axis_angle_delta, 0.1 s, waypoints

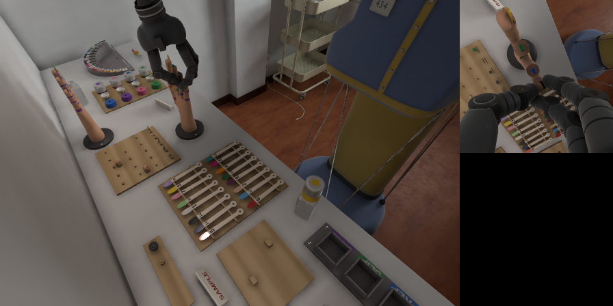R 670 -246 1007, -17 -1 -98, -89 43 15, 0, tips 0 -8 174, 15 18 179, -15 0 173. Base. Camera 853 331 1365, -32 -58 -75, -85 53 -5

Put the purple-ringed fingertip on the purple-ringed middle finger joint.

position: -0.2 0.1 0.0; rotation: -0.10 -0.37 -0.92 0.2; thumb: 0.0 -0.1 0.0; index: 0.0 0.1 0.0; middle: 0.0 0.1 0.0
base: 0.0 0.0 0.0
